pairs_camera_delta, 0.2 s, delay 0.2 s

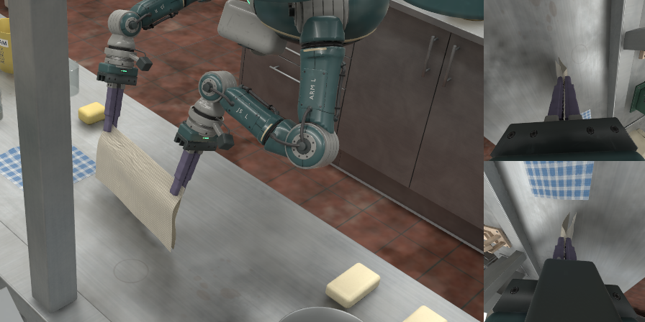R -292 -76 1708, -16 98 14, 70 2 71, 2. L -128 56 1544, -36 87 34, -71 -2 -71, 2. Camera 1077, 9 -82 -56

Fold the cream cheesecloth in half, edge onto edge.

R: position x=+41 y=+9 z=+51 rotation rx=-0.9 ry=-2.0 rz=-0.4 grip=-2 | L: position x=+46 y=+7 z=+55 rotation rx=-0.6 ry=-2.1 rz=-0.2 grip=-2
